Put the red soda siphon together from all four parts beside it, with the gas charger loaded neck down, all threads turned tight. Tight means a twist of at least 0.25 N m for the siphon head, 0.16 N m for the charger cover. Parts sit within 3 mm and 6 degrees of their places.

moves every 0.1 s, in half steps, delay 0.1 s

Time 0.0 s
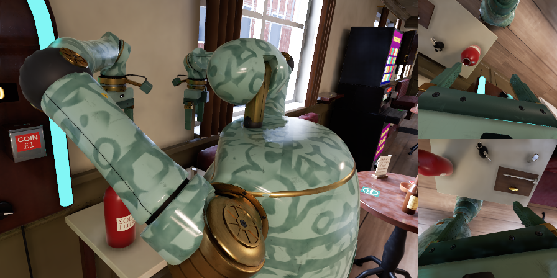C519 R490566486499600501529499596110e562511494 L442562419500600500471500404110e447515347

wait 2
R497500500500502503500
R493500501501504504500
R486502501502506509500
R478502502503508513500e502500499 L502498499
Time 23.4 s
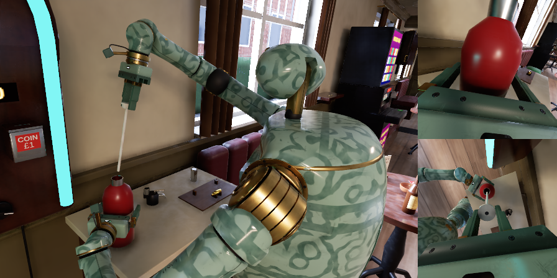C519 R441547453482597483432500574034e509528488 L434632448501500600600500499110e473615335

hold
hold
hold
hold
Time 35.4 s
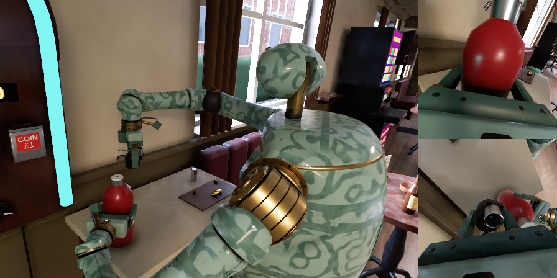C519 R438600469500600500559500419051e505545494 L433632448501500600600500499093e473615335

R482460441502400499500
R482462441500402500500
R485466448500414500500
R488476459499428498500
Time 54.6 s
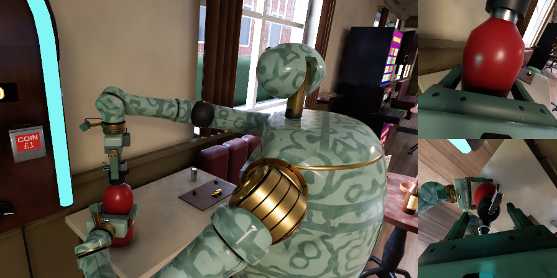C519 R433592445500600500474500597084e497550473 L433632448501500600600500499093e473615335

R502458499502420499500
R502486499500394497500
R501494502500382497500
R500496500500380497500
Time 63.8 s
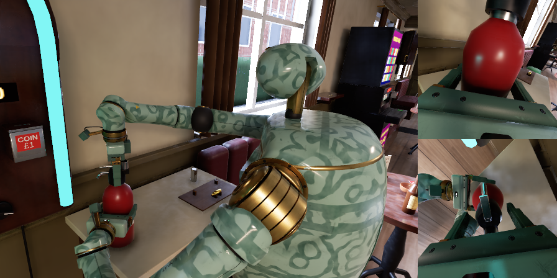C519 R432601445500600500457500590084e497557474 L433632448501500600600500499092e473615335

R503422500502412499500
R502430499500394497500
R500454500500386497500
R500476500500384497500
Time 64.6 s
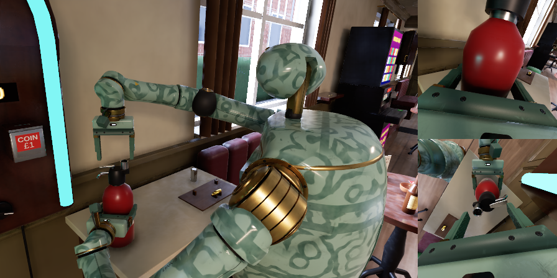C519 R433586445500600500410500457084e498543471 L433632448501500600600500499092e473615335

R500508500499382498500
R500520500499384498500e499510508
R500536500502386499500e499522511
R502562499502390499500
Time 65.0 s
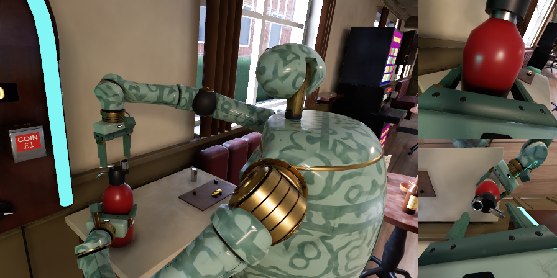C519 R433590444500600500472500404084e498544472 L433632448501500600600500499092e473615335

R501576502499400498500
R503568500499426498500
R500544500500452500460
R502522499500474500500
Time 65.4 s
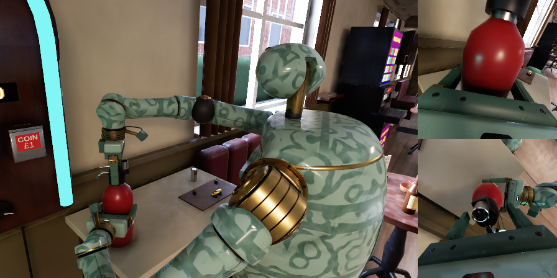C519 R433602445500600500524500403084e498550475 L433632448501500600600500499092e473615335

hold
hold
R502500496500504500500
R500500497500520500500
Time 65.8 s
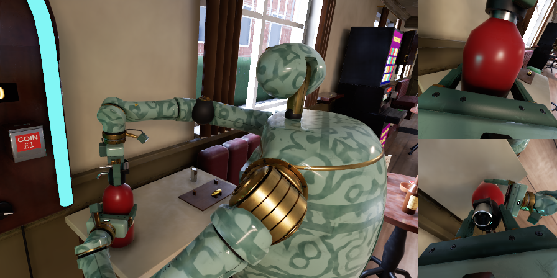C519 R433604445500600501531501405052e498551475 L433632448501500600600500499092e473615335

R500500497498536501500
R500500497498544501500
R500500497498542501500
R500500497500528500500
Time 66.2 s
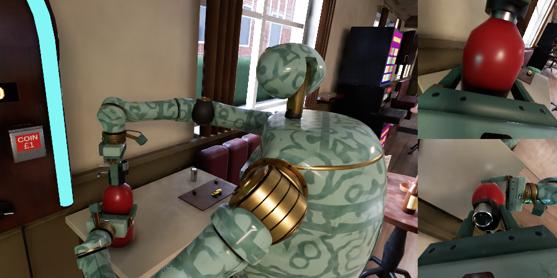C519 R433604445500600501508501400052e497552475 L433632448501500600600500499092e473615335

hold
hold
R502500499498520501500
R500500497498538501500
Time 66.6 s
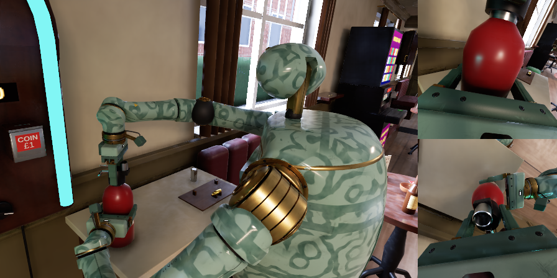C519 R433604445500600501499501400052e497552475 L433632448502500600600500498092e473615335

R500500497498546501500
R502500496498540501500
R500500497498526501500
R500500497
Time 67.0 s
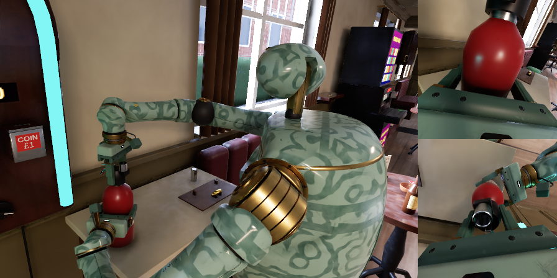C519 R433604445500600501470501405052e497552475 L433632448502500600600500498092e473615335

hold
hold
R500500497498520501500
R500500497498538501500
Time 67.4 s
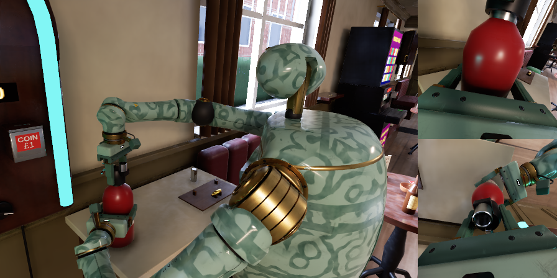C519 R433604445500600501468501405052e497552475 L433632448502500600600500498092e473615335

R500500497498544501500
R500500497498540501500
R500500497498526501500
hold
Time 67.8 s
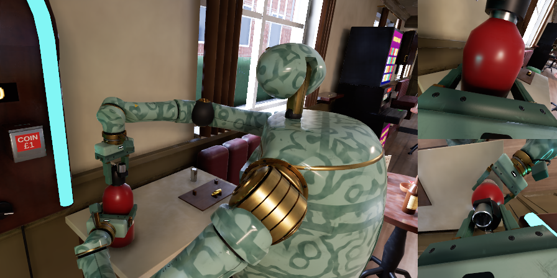C519 R433604445501600500442501419052e497553475 L433632448502500600600500498092e473615335

hold
R500500497498520501500
R500500497500538503500
R500500497500544503500
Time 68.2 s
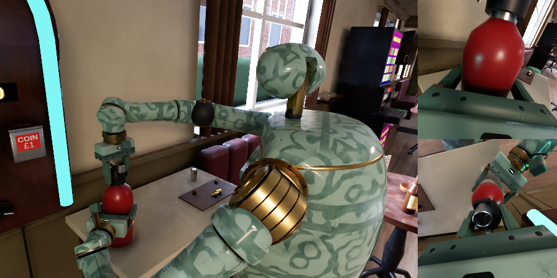C519 R433604445501600500434501425052e497553475 L433632448502500600600500498092e473615335

R500500497498540501500
R500500497498526501500
hold
hold
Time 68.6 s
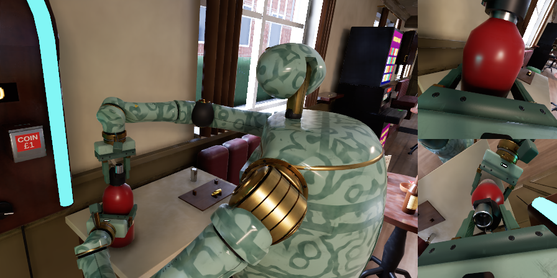C519 R433604445501600501419501441052e497554475 L433632448502500600600500498092e473615335

hold
R499500498498520501500
R500500497498538501500
R500500497500544503500
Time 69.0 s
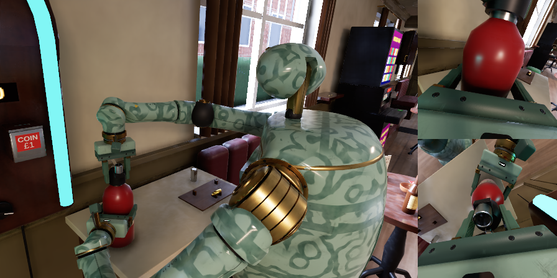C519 R433604445501600500412501452052e497554475 L433632448502500600600500498092e473615335

R500498497500540503500
R499500498500526503500
hold
hold
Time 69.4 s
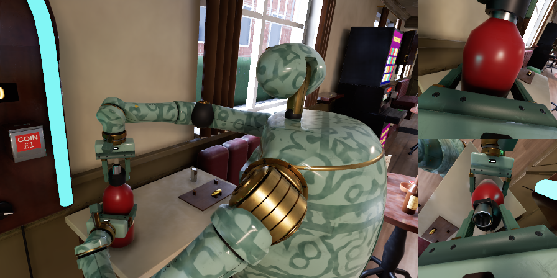C519 R433604445501600501405501469052e497554475 L433632448502500600600500498092e473615335

R499500498500520503500e498510501
R499500498500538503500
R499500498500544503500
R499498498500540503500
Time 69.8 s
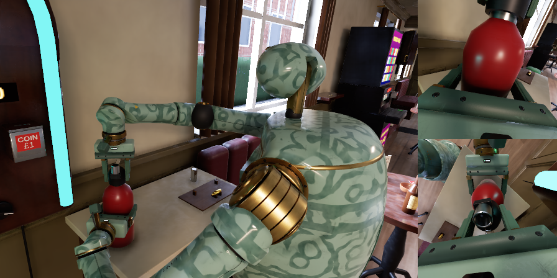C519 R433604445501600501401501489052e497556475 L433632448502500600600500498092e473615335

R498498497500526503500
hold
R500498497
hold
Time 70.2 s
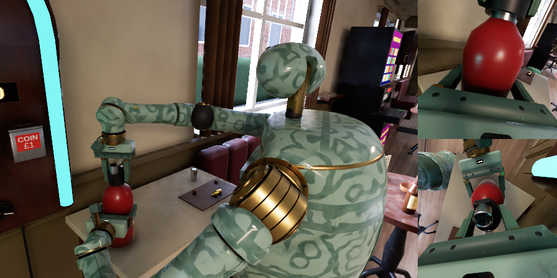C519 R433604445501600501400501500052e497556474 L433632448501500600600500499092e473615335

hold
R499498498500518503500
R499498498500538503500
R499498498500544503500
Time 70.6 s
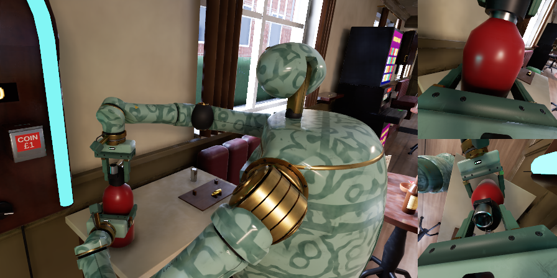C519 R433604445501600501401501513052e497556475 L433632448501500600600500499092e473615335

R499498498500540503500
R499498498500524503500
hold
R499498498500504503500
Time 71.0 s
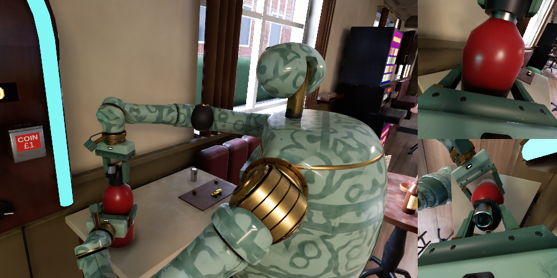C519 R433604445502600500405501531052e497557474 L433632448502500600600500498092e473615335

hold
hold
R499498498500518503500
R499498498501536504500
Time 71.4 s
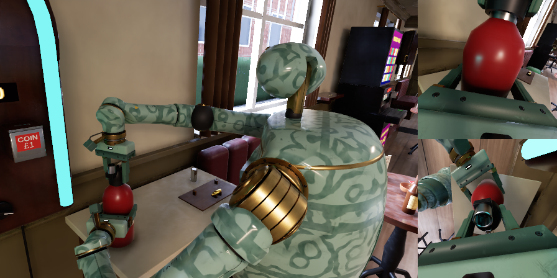C519 R433604445502600500407501536052e497557474 L433632448502500600600500498092e473615335

R499498498501544504500
R499498498501540504500
R497498500500526503500
hold
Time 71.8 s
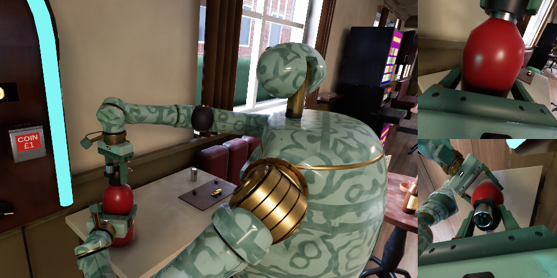C519 R433604445502600500419501559052e497558475 L433632448502500600600500498092e473615335

R499498498
hold
R499498498501504504500
R499498498501518504500
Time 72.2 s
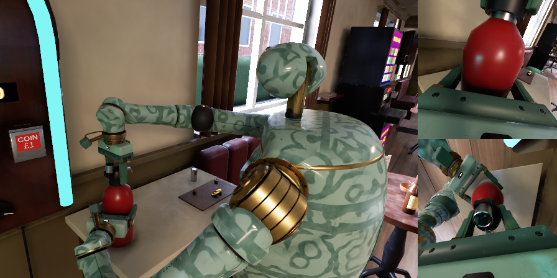C519 R433604445501600500420501560052e497558475 L433632448501500600600500499092e473615335

R499498498501534504500
R497498500500542503500
R497498500500540503500
R499498498502526503500
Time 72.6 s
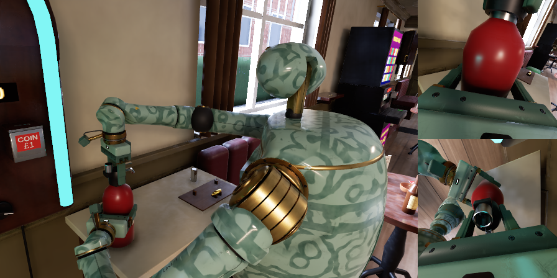C519 R433605445501600499438501578052e497559475 L433632448501500600600500499092e473615335

hold
hold
hold
R497498500500518503500
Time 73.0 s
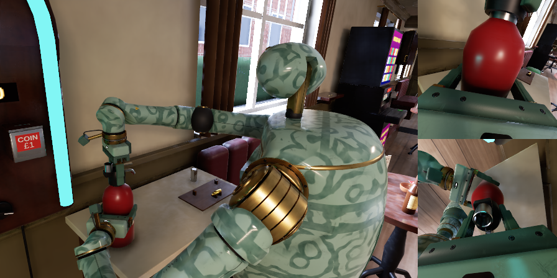C519 R433604444501600500442501581052e497559475 L433632448501499600600500499092e473615335

R497498500501536504500
R499498498502544503500
R499498498502540503500
R500498500501526502500
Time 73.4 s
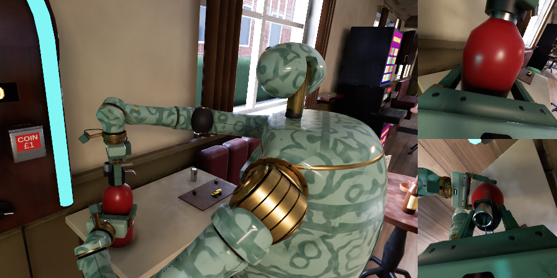C519 R433605444501600500462501593052e497559474 L433632448501499600600500499092e473615335

hold
hold
hold
R499498498501500502532
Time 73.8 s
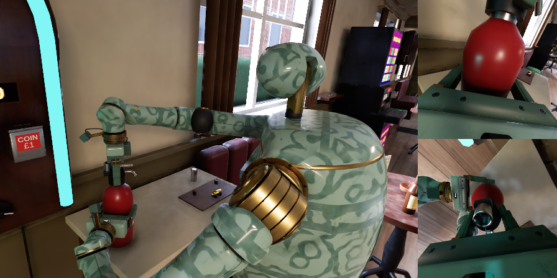C519 R433605445501600499470501595052e497560475 L433632448501500600600500499092e473615335

hold
hold
hold
R501490502501490502500
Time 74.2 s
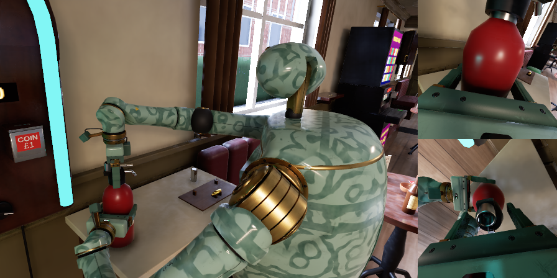C519 R433604444500600500469500595084e497560474 L433632448501500600600499499092e473615335

R501474502501474502500
R501450502502450499500
R501426502500422497500
R500422500500400497500e504444482
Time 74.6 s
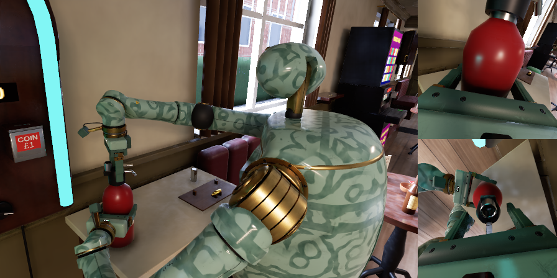C519 R433595445500600500439500579084e497552474 L433632448501500600600499499092e473615335

R500442500502390499500e503458485
R502468499502386499500e504472492
R501484502500382497500e505478496
R501492502500382497500e502486496
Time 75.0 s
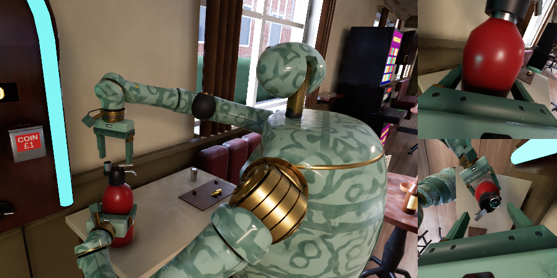C519 R433587444500600500402500520084e498546472 L433632448501500600600499499092e473615335

R500498500500382497500
R500500500502382499500
R500504500502380499500
R501512502499380498500
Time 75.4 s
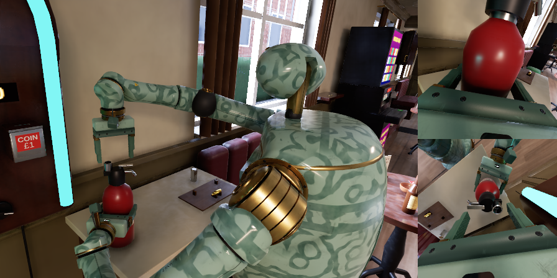C519 R433586444500600501420501440084e498544471 L433632448501500600600499499092e473615335

R502526499499382498500
R501550502500388497500
R502572499500394497500
R502572499499414498500
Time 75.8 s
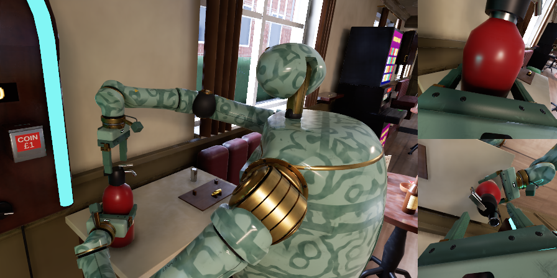C519 R433596445501600501501501400084e498547473 L433632448501500600600499499092e473615335

R500554500500440500500
R500532500500464500460
R502514499
hold
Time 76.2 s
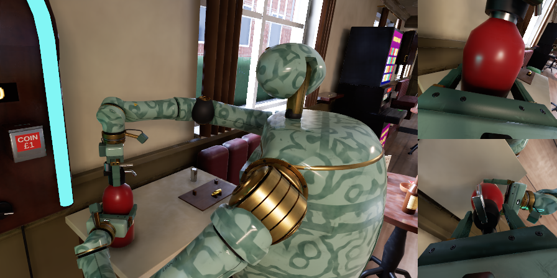C519 R432604445500600501531501405052e498551475 L433632448501500600600500499093e473615335

hold
R500502497498510501500
R500502497498528501500
R502500499498542501500
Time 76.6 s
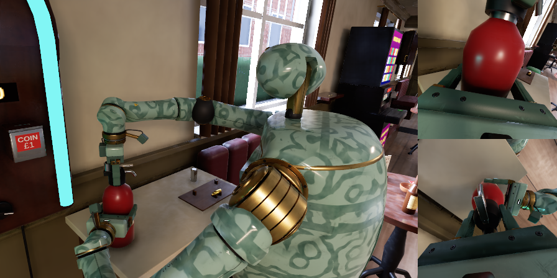C519 R432604445500600500523501403052e498551475 L433632448501500600600500499092e473615335

R502500496500544500500e500512500
R500500497500534500500
R500500497500518500500
hold
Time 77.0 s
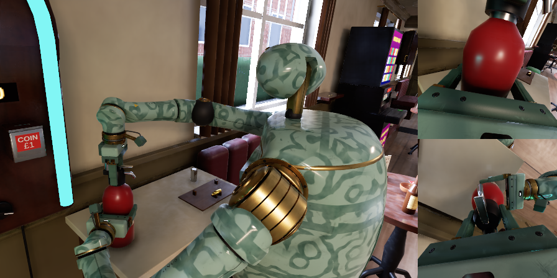C519 R432604445500600501501501400052e497552475 L433632448502500600600500498092e473615335

hold
R502500499498520501500
R502500499498538501500
R500500497498546501500
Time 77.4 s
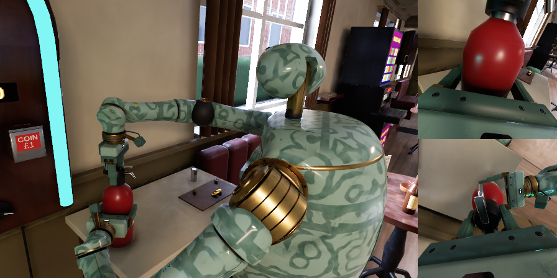C519 R433604445500600500488500401052e497553475 L433632448502500600600500498092e473615335

R502500496500542500500
R502500496498526501500
hold
hold
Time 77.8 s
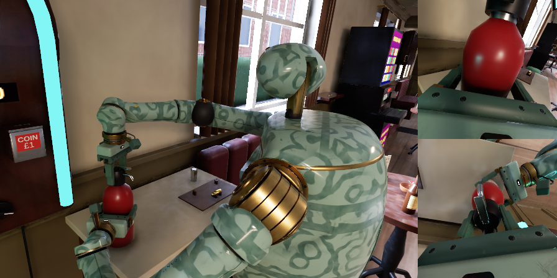C519 R433604445500600501469501405052e497553475 L433632448502500600600500498092e473615335

hold
R500500497500522500500
R500500497498542501500
R500500497498548501500
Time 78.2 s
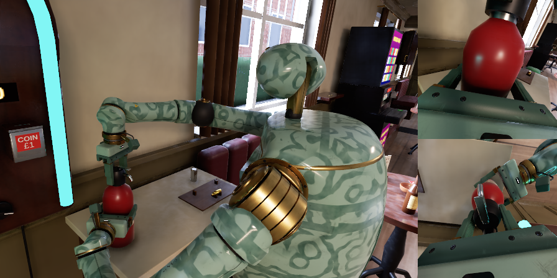C519 R433604445500600501456501410052e497553475 L433632448502500600600500498092e473615335

R500500497498544501500
R500500497498530501500
hold
hold
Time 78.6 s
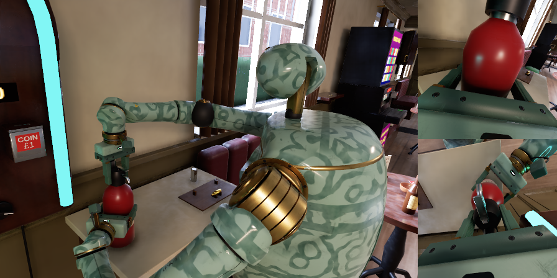C519 R433604445500600500440500420052e497554476 L434632448503500600600500497092e473615335

R500502497500506500500
hold
R500502497500506500532
hold
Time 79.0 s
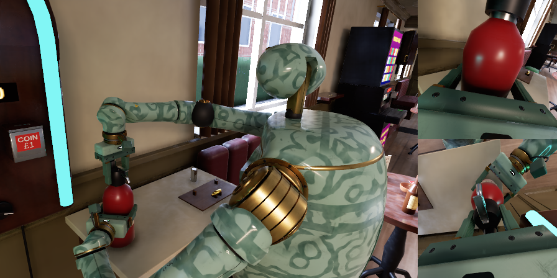C519 R433604445500600500440500420060e497554475 L434632448503500600600500497092e473615336

hold
hold
hold
hold
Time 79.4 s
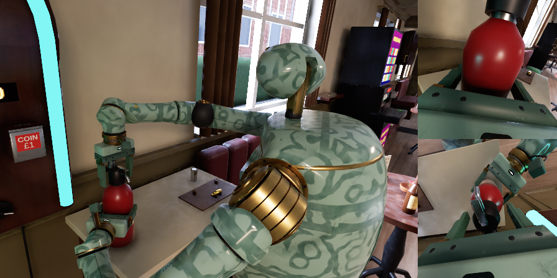C519 R433605444500600500438500422084e497554475 L433632448501500600600499499092e473615335

R501480502
R501460502
R501438502
R503428500500500500460
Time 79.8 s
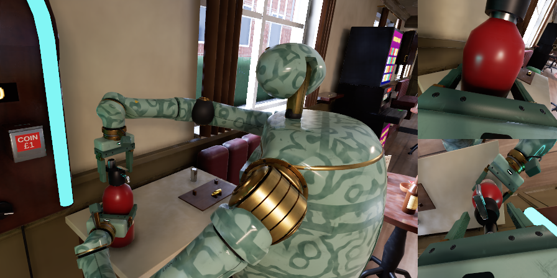C519 R433599445500600500438500422084e497552475 L433632448501500600600499499092e473615335

R509424505498496501460
R521430517498492504460
R543456540493482508487
R565482561489474509500
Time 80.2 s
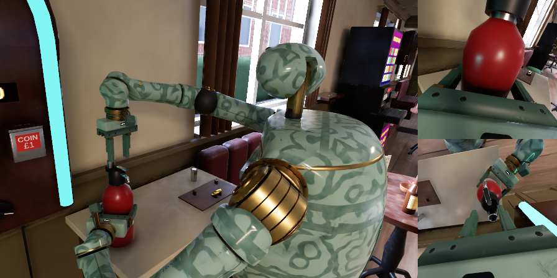C519 R437584448497600498443496418040e501542483 L433632448501500600600499499092e473615335

R583500577486468511500e566530651
R592504583487462515500
R593504585486462518500
R595502583488462517500
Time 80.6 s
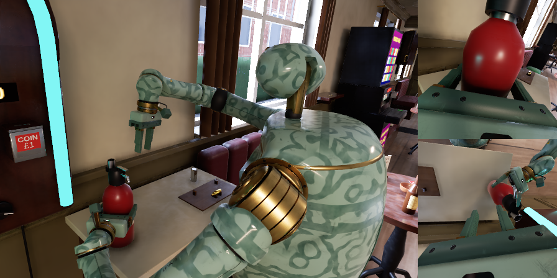C519 R454584465487598487466483407040e517548513 L433632448501500600600499499092e473615335

R595502583488462517500
R592504583489462519500
R592510583490462520500
R592516583492462522500
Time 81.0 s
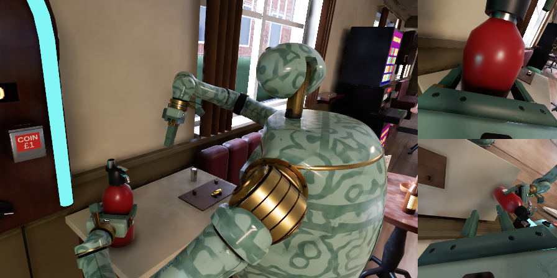C519 R471584480478595477492474404040e536554528 L433632448501500600600499499092e473615335

R590530580491462525500
R584544576492460526500
R578562568494460528500
R571576562495464529500
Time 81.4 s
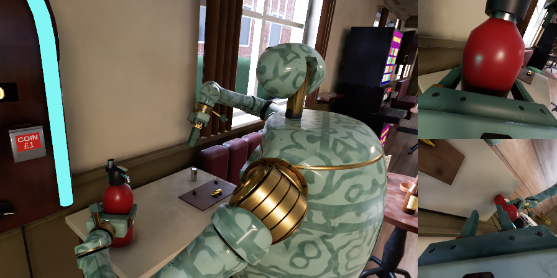C519 R491593498468587463527471408040e575562538 L433632448501500600600499499092e473615335

R564590557496466531500
R559594553496466531500
R556598550497468532500
R556598550499470534500
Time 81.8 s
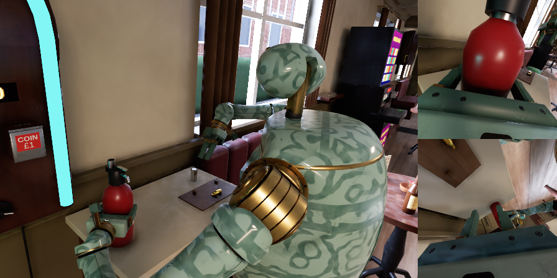C519 R503613509459578453554479419040e597561535 L433632448501500600600499499092e473615335

R555598548500470536500
R554592547501472534500
R546582540502478529500
R537570532501482524500
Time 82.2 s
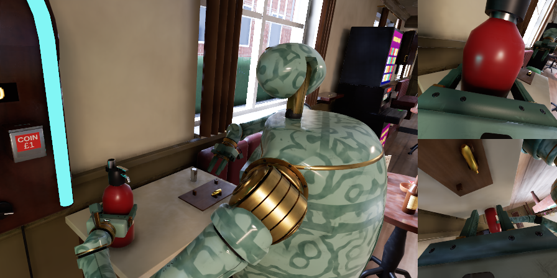C519 R514632519452568445572494430040e601561533 L433632448501500600600499499092e473615335

R522554518501488517500
R510540510
R502522503501498502500
R502508499
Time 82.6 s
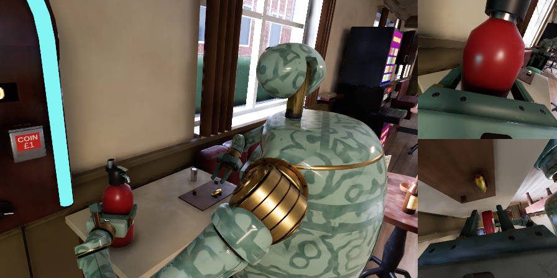C519 R517641522450564442576500434040e599564534 L433632448501500600600499499092e473615335

hold
hold
hold
R500512500
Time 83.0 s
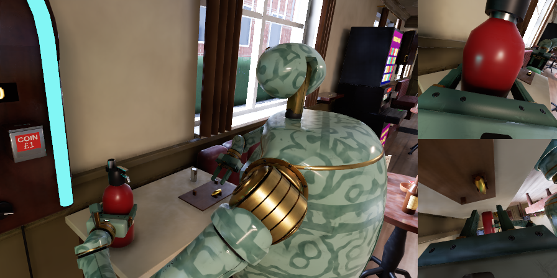C519 R517641522450564442576500435040e599564534 L433632448501500600600499499092e473615335

R501526502500502500500
R501542502
R501550502500502500500
R500548500
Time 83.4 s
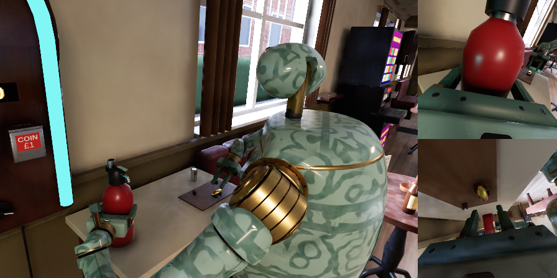C519 R517649522449564443575500434040e596567534 L433632448501500600600499499092e473615335

R500540500
R500528500
R500520500
R500510500
